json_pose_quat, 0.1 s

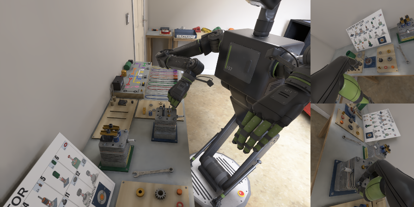R 366 -88 130, 14 -22 -97, 86 50 1, 1, tips 15 36 123, 16 59 125, 7 45 62, -10 42 56, -22 42 51. L 405 344 339, 0 0 -100, -100 0 0, 96, tips 15 12 123, 21 -106 124, 4 -106 125, -13 -107 122, -28 -104 102. Base. Camera 780 530 652, -36 -74 -56, -90 43 2
{"right": {"position": [0.366, -0.088, 0.130], "rotation": [0.116, 0.495, 0.859, -0.059], "gripper": 0.001, "thumb": [0.015, 0.036, 0.123], "index": [0.016, 0.059, 0.125], "middle": [0.007, 0.045, 0.062], "ring": [-0.010, 0.042, 0.056], "little": [-0.022, 0.042, 0.051]}, "left": {"position": [0.405, 0.344, 0.339], "rotation": [0.001, 0.707, -0.707, 0.000], "gripper": 0.096, "thumb": [0.015, 0.012, 0.123], "index": [0.021, -0.106, 0.124], "middle": [0.004, -0.106, 0.125], "ring": [-0.013, -0.107, 0.122], "little": [-0.028, -0.104, 0.102]}, "base": [0.000, 0.000, 0.000]}

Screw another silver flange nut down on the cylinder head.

{"right": {"position": [0.365, -0.089, 0.130], "rotation": [0.118, 0.465, 0.876, -0.056], "gripper": 0.000, "thumb": [0.016, 0.041, 0.122], "index": [0.017, 0.054, 0.124], "ring": [-0.010, 0.043, 0.055], "little": [-0.021, 0.041, 0.051]}}
